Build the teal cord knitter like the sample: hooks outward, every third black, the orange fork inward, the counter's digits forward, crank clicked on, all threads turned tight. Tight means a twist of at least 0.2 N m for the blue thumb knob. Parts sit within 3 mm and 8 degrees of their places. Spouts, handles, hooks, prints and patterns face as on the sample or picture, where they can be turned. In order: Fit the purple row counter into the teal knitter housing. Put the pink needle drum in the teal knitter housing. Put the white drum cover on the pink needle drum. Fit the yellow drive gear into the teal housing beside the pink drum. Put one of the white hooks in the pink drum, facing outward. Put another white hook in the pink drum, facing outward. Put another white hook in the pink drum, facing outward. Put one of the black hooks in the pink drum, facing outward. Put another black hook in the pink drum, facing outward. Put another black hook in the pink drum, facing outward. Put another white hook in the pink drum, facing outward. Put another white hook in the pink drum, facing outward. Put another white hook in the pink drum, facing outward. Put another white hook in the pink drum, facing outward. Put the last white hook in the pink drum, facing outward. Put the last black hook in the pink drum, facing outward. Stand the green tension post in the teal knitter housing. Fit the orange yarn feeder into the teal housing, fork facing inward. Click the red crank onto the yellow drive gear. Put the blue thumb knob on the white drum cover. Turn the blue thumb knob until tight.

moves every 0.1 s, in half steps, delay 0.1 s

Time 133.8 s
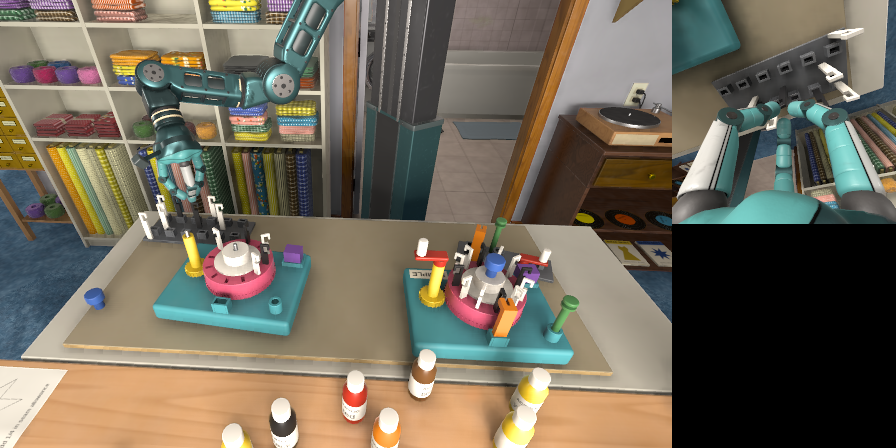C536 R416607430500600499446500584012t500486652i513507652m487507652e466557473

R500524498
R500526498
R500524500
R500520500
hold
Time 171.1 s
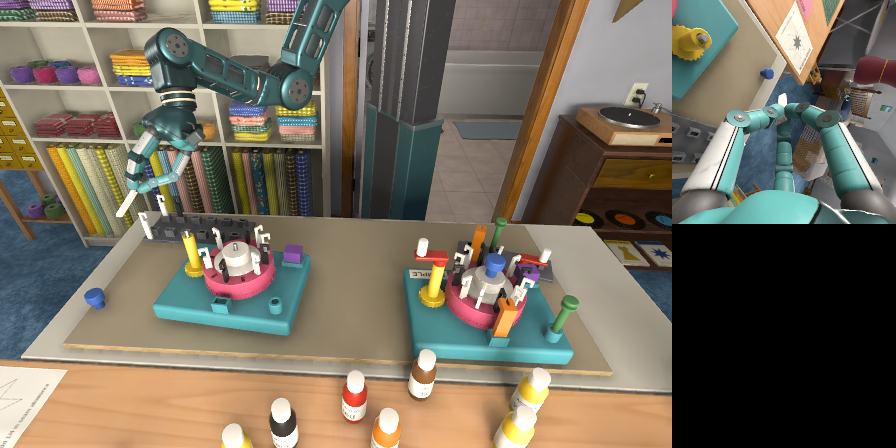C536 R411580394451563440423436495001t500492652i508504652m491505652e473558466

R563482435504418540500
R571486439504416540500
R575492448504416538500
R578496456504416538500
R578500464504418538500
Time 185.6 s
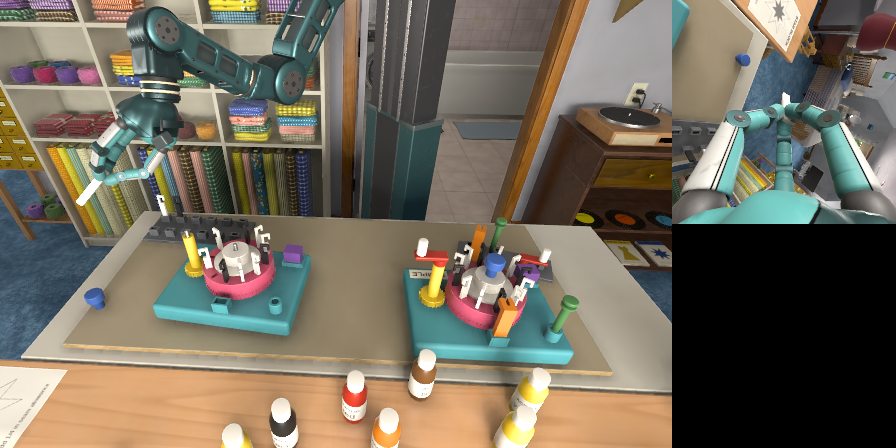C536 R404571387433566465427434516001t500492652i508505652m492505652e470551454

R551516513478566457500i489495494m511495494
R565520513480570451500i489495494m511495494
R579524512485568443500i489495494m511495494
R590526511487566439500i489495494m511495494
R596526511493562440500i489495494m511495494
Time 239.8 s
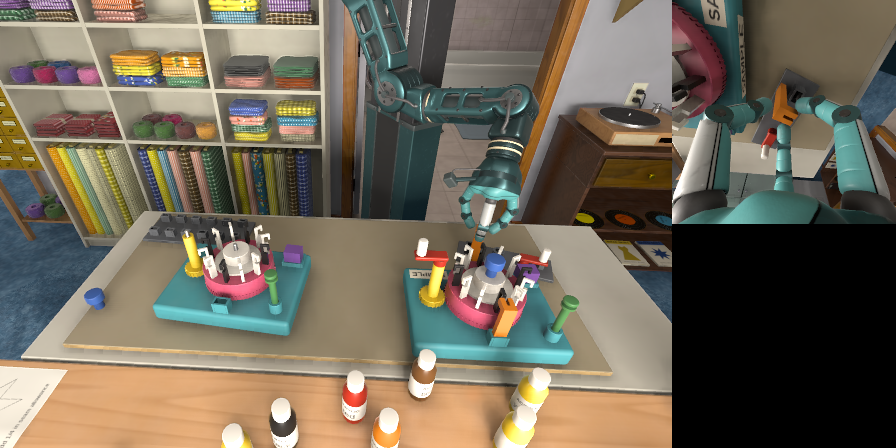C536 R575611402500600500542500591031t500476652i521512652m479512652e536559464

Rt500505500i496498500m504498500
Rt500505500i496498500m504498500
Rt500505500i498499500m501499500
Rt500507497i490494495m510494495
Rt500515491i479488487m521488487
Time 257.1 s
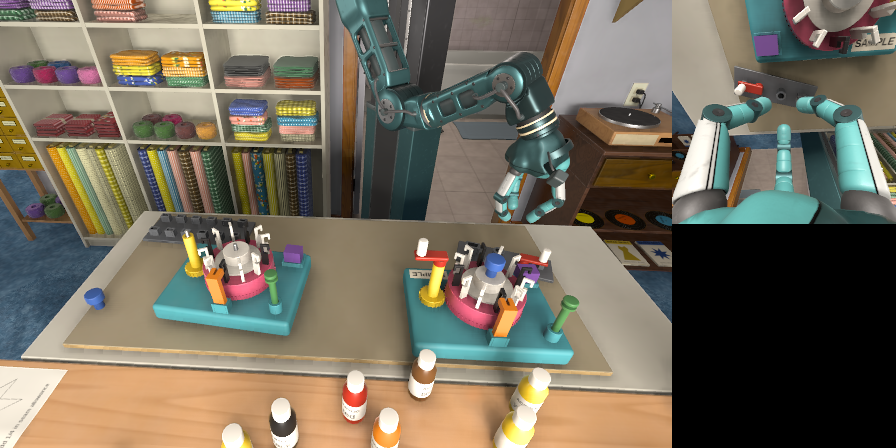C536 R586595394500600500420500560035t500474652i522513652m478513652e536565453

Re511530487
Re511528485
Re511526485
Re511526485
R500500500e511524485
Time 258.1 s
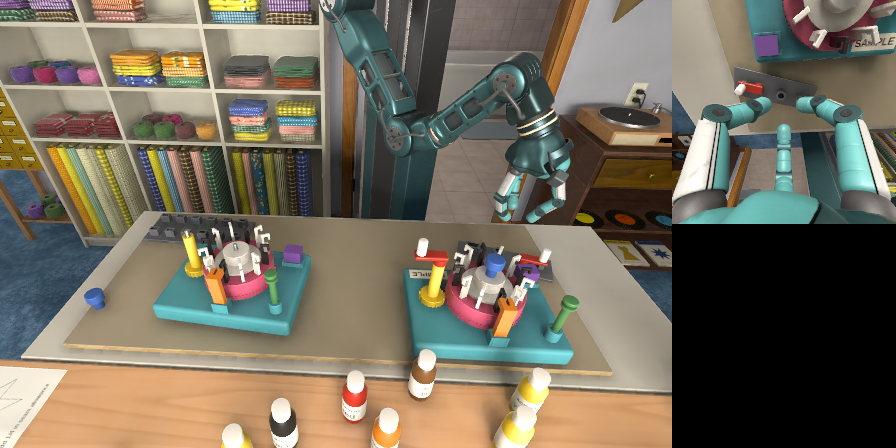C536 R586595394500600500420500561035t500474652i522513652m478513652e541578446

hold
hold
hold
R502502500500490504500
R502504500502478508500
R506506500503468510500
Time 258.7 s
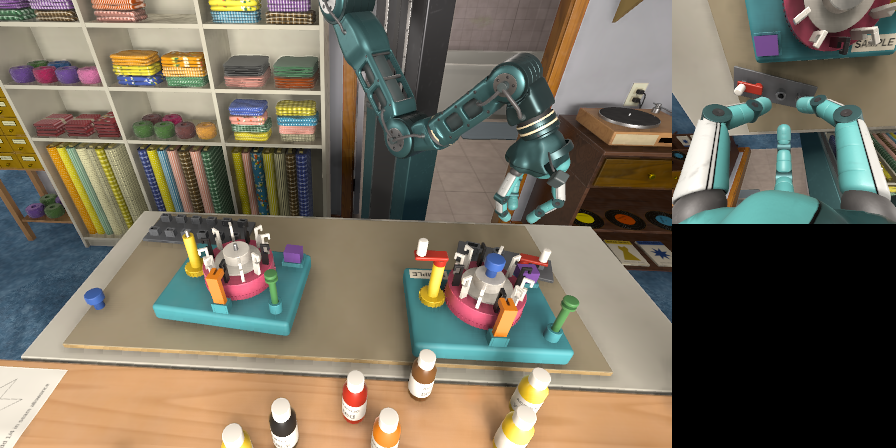C536 R586595394499600500419499559035t500474652i522513652m478513652e541578446

R506510500503460512500
R510510499503452512500
R514512501503446510500
R520516501504436506500
R524520503506428504500
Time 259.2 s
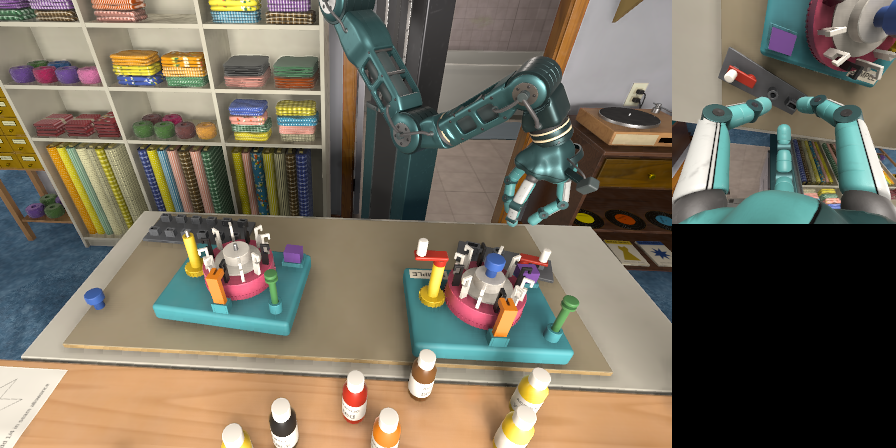C536 R588597394489599500404489524035t500474652i522513652m478513652e544574442

R532522504506422498500
R538526508506420492500
R539532512507426486500
R537536516507436484500
R529540513505454486500
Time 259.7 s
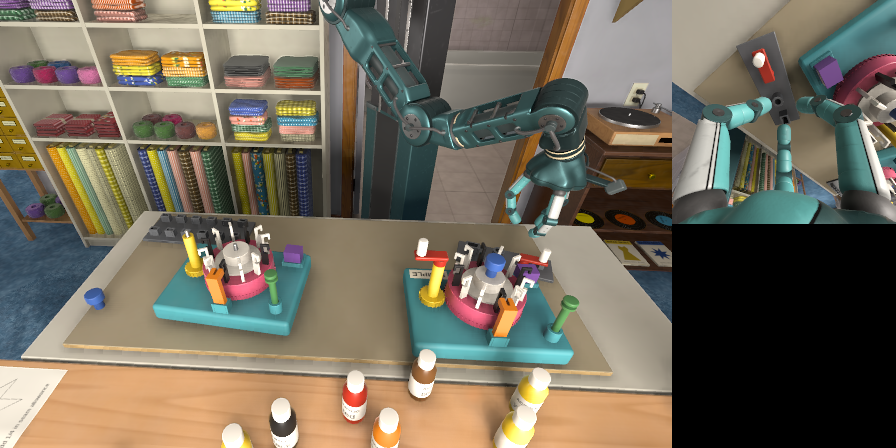C536 R597604395492600498410492457035t500474652i522513652m478513652e548568438

R520540509503472488500
R508534504
R502524500
R500512500500500500500
R500504500
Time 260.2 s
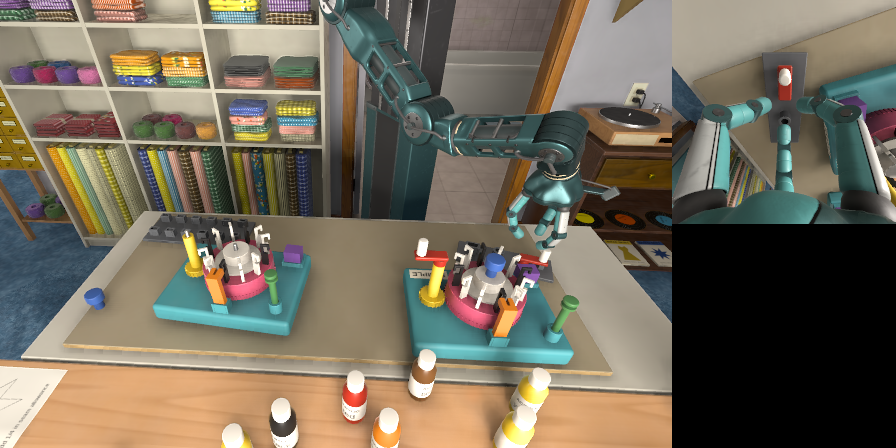C536 R601613398500600500422500437035t500474652i522513652m478513652e548567438

hold
hold
R498512500
R498524498
R498534500
R500536500
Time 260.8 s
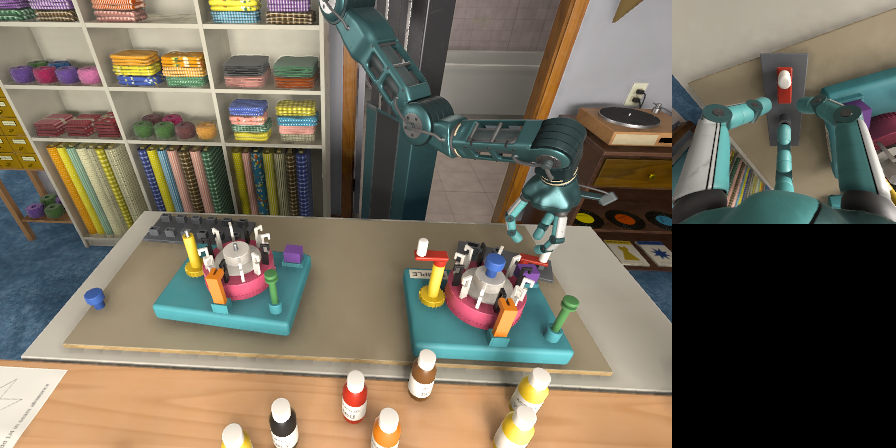C536 R601616397500600500422500437035t500474652i522513652m478513652e548568438

R500538500
R500534500
R500528500
R500522500
R500514500
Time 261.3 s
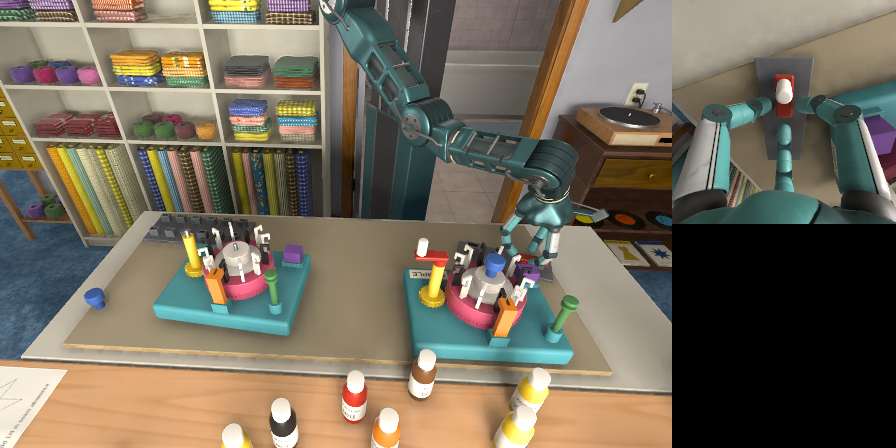C536 R601625397500600500422500437035t500474652i522513652m478513652e547569439

hold
hold
Rt500502500i498499500m501500501
Rt500504500i496498500m503498500
Rt500504500m503498500
Rt500504500i496498500m504498500
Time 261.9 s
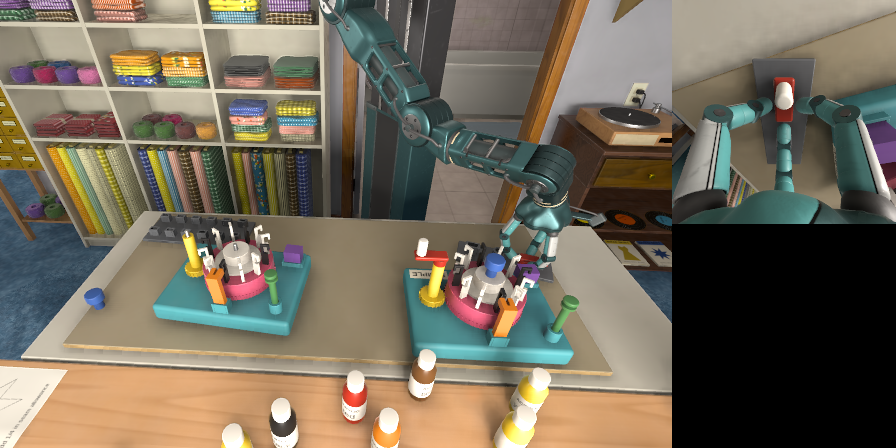C536 R601626397500600500422500437031t500476652i521512652m479512652e547569439

Rt500504500i496498500
Rt500504500i496498500m503498500
Rt500499500i501500500m504498500
hold
Rm504498501
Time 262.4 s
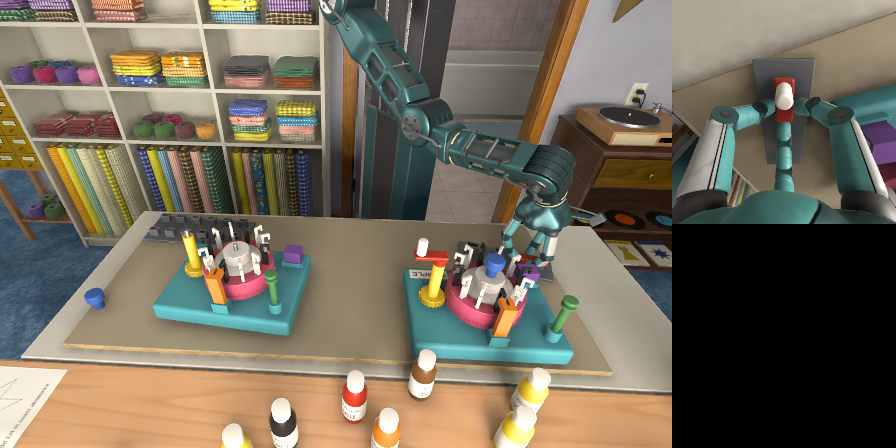C536 R601626397500600500422500437023t500479653i518510653m484509652e547569439

Rm504498500
Rm504497500
Rt500505499i494497498m506497497
Rt500510496i487492494m512493493
Rt500511495i486492493m512493492
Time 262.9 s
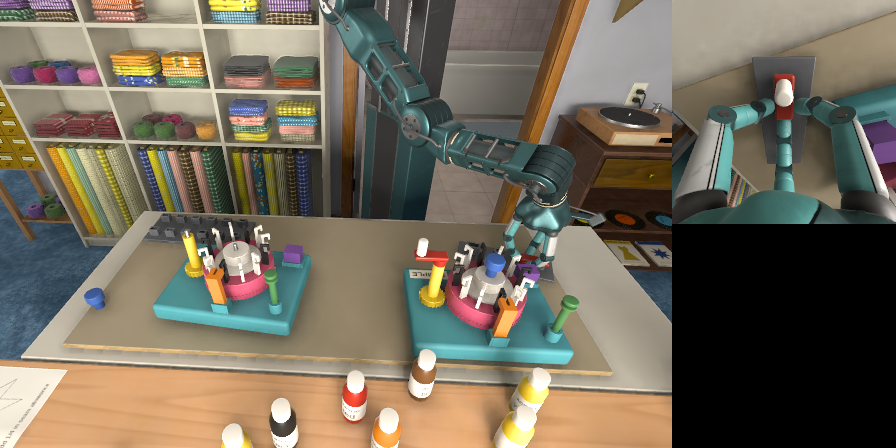C536 R601626397500600500422500437021t500479652i518511652m488507653e547569439

Rt500512495i485491492m514492491
Rt500513494i482490490m516491489
Rt500514493i481489489m517490489
hold
Rm516491489
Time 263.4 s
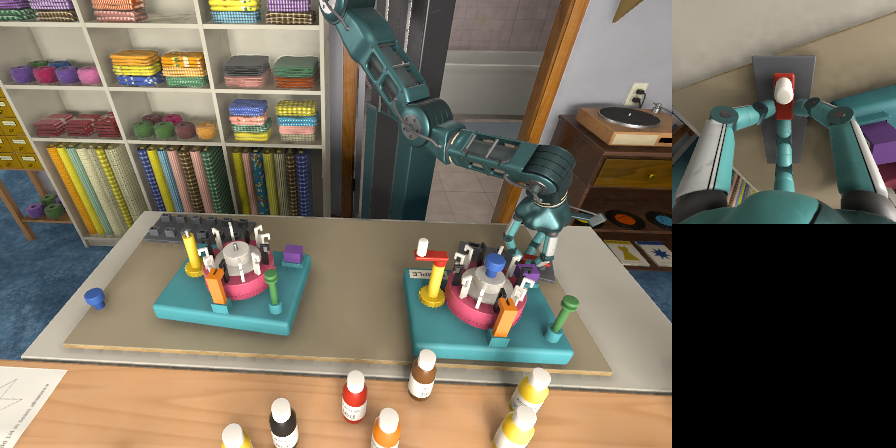C536 R601627397500600500422500437016t500481652i516509652m491505651e547569439

R500496500t500514493
R500484500
R500466500
R500444500
R502424498m515491490
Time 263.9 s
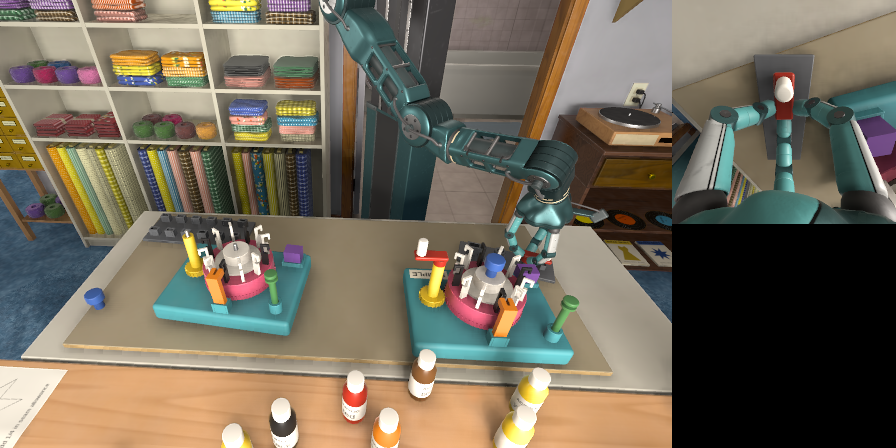C536 R601623397500600500422500437015t500481651i516509652m491505650e547569439

R506406494500502498500
R512396493500506494500
R517390489500508492500
R519392489501508490500
R514400491500508492500
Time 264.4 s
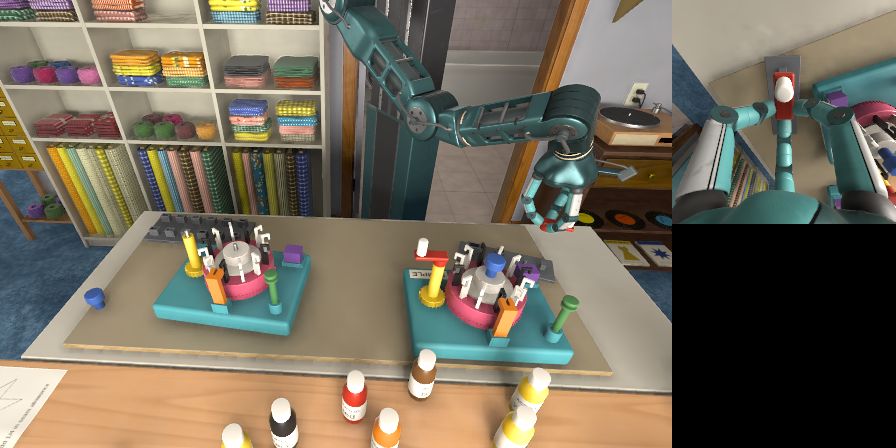C536 R604599396504600499420503440015t500481651i516509652m491505650e550563435

R510412497500506494500
R508432500498502496500i481489488m514492491
R506452502496498500500
R502474502
hold
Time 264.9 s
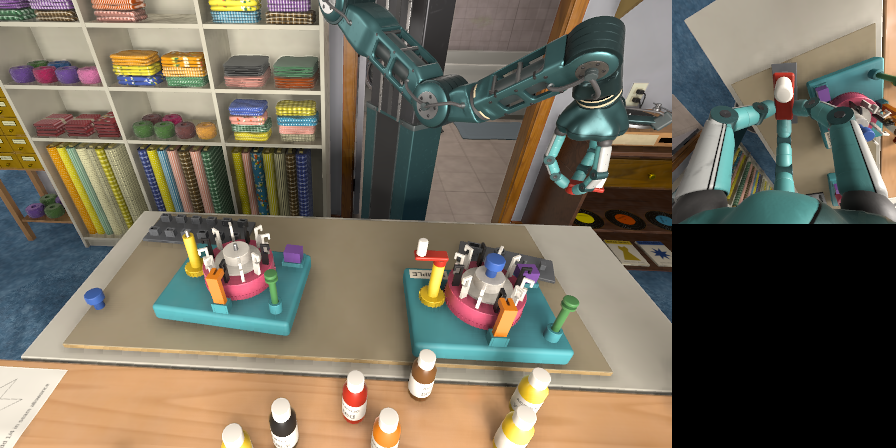C536 R607578395508600498418506443015t500481651i516509651m491505650e552554432

hold
hold
B500500498
B500500491
B500500481
B500500469
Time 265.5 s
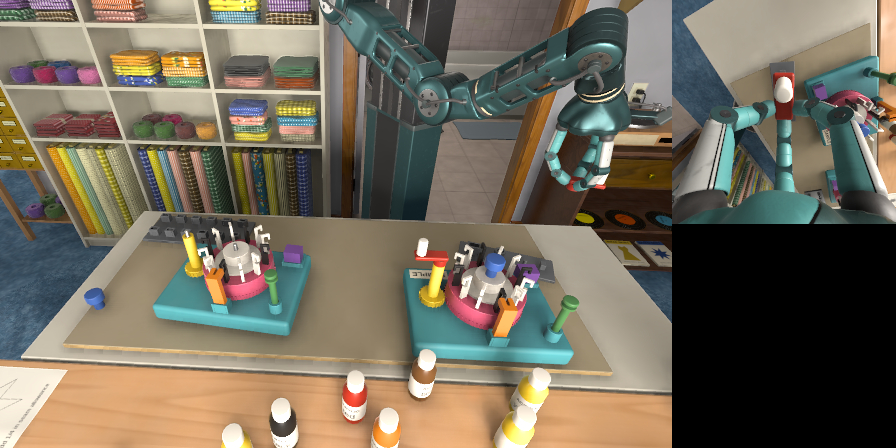C536 R605577394508600497418505444015t500481651i516509651m491505650e552554431

R498500498 B500500459
R496498498 B500500450
B500500443
B500500435
B500500429
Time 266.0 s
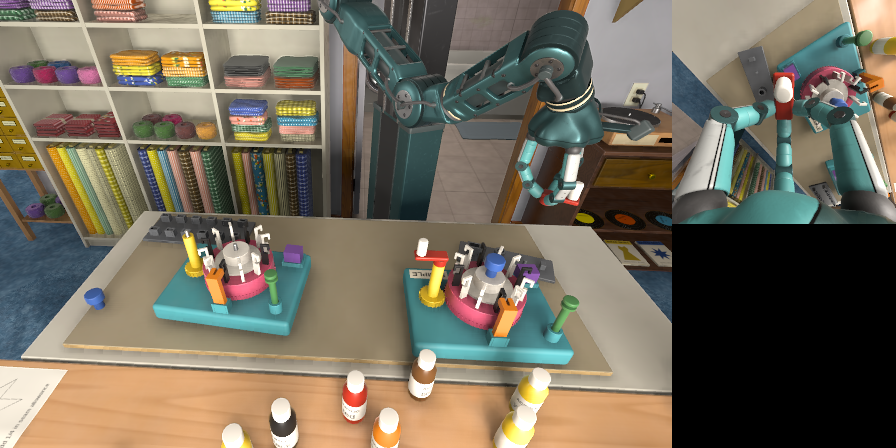C536 R585577381507600496409505458015t500481651i516509651m491505650e541554428

R498500500t500515492m513492492 B500500424
B501500420
B501500417
B500500416
B500500416
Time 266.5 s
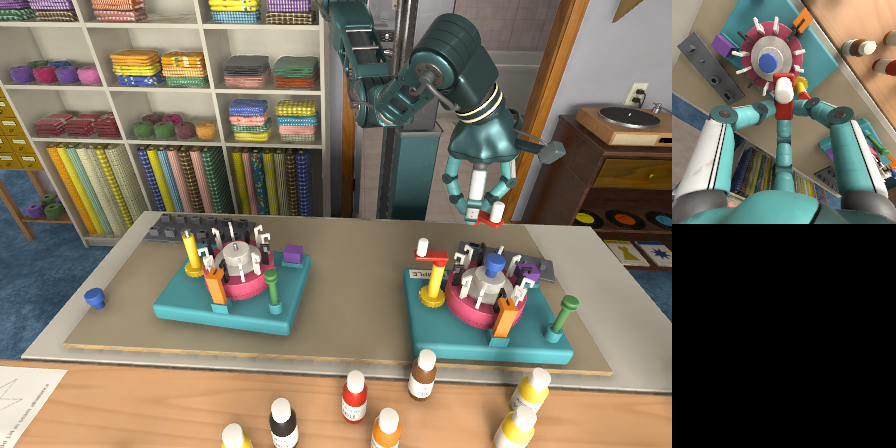C536 R548577368506600494401505486015t500481651i516509651m491505651e520554426

B500500417
B501500420
B501500425
B501500431
B500500437
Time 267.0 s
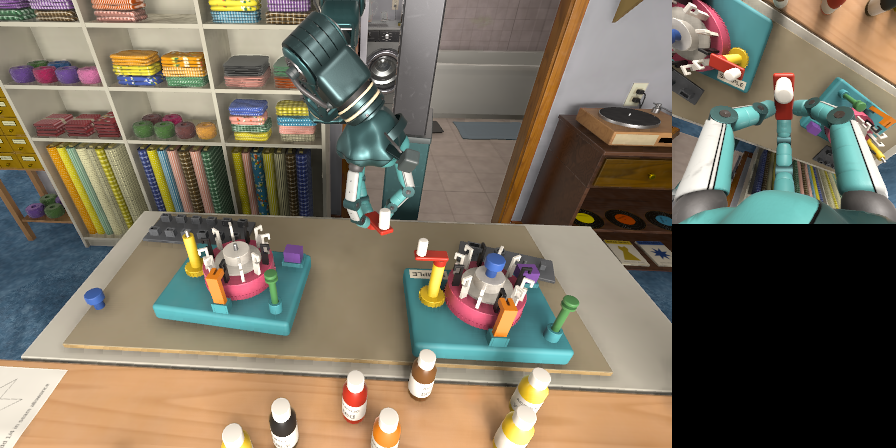C536 R509577367504600493401505514015t500481651i516509651m491505651e498554430

R502500500 B500500444
R504500500 B500500453
B500500462
B500500472
B501500482
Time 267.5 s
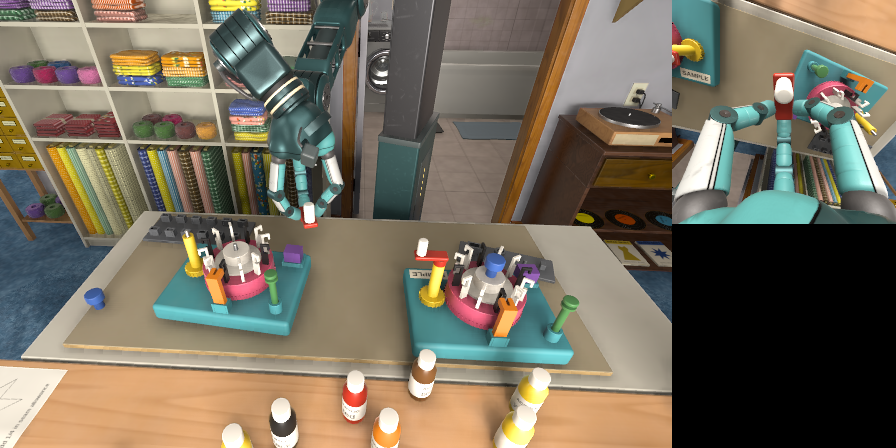C536 R486577372503600492405505532015t500481651i516509651m491505651e484554436

R504500500
B505500504
B514501513
B526501522
R494498502i481488488m512492493 B537501528
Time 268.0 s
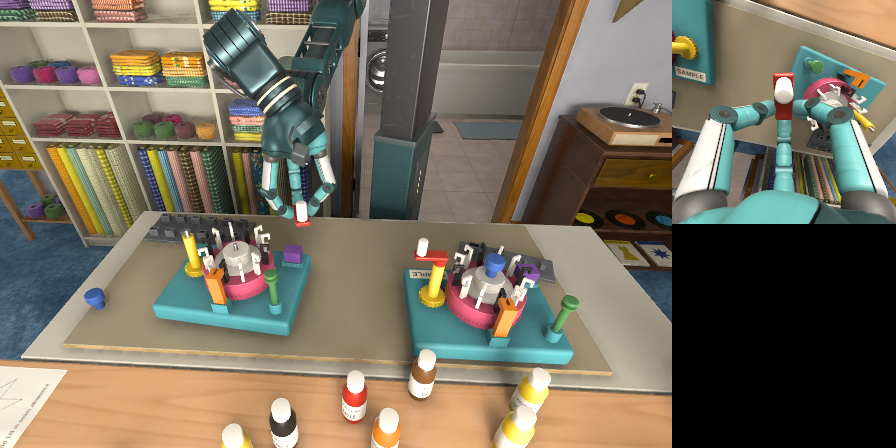C536 R485577373502600492405505531015t500481651i516509651m491505651e482554438

R490498503498500500500 B545501534
B553502542
B560503549
R502500498 B565503554
B569504556
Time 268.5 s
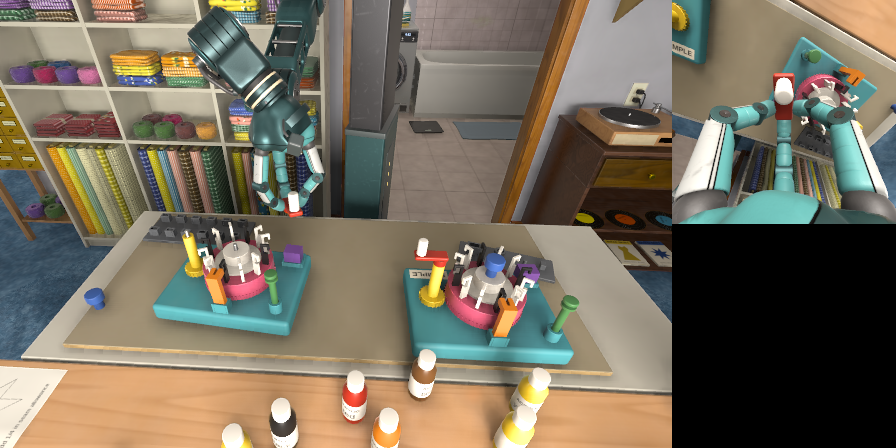C536 R479577378503600492401505516016t500481651i516509651m490506651e469554442

B570504558
B570504558
B568504556
B565503553
B560503549
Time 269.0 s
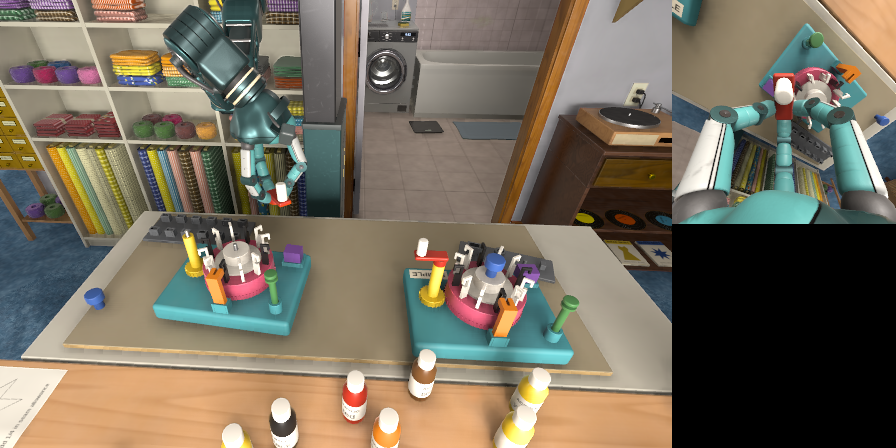C536 R472577384505600493400505495016t500481651i516509651m490506651e449554444

B554502544
B546502539
B536502530
B526501522
B516501511
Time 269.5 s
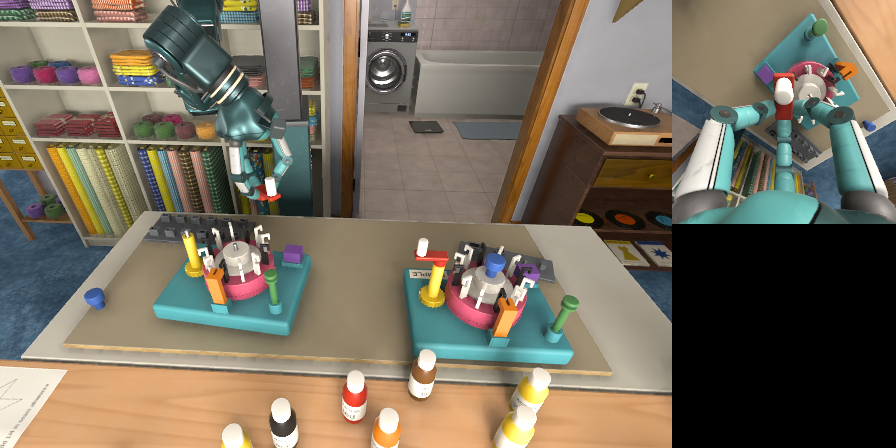C536 R466577387506600494402505481016t500481651i516509651m490506651e434554443

R504500500
hold
hold
hold
hold
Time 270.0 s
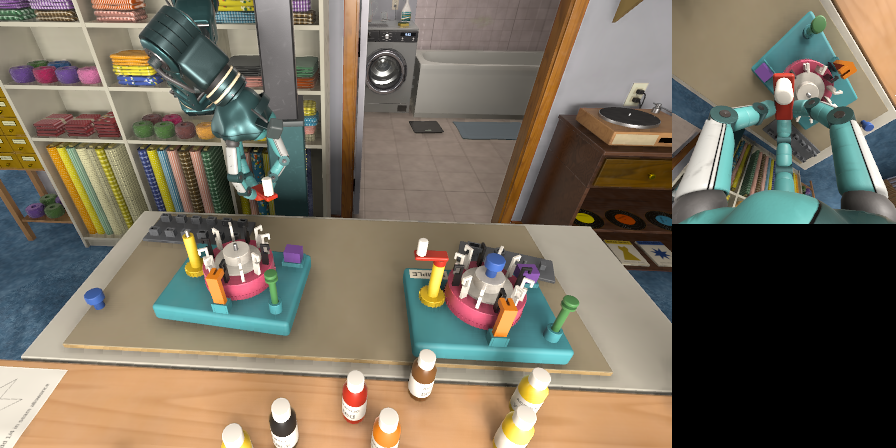C536 R465577387506600494402505480016t500481651i516509651m490506651e431554443

hold
hold
hold
R499496488490494501500 B500500500
R493492472476486503500
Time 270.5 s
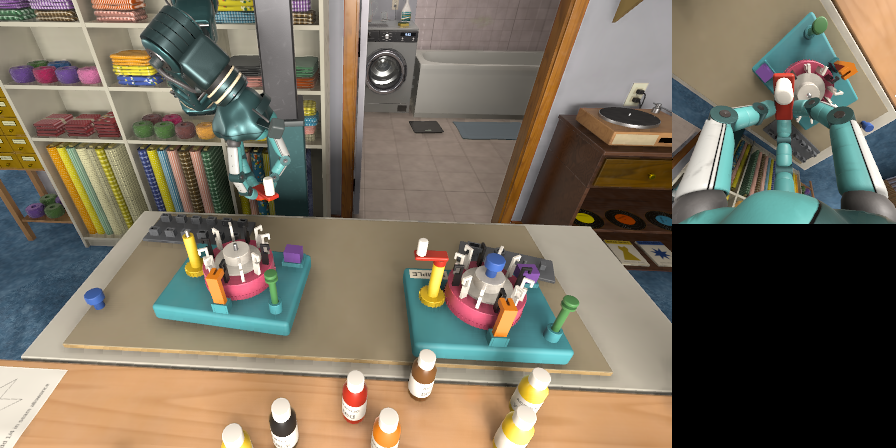C536 R466577387506600493402505479016t500481651i516509651m490506651e431554443

R486488453462476506500
R483486439451466510500
R484480429441456515500
R486474425435450519500
R490468429433444525500
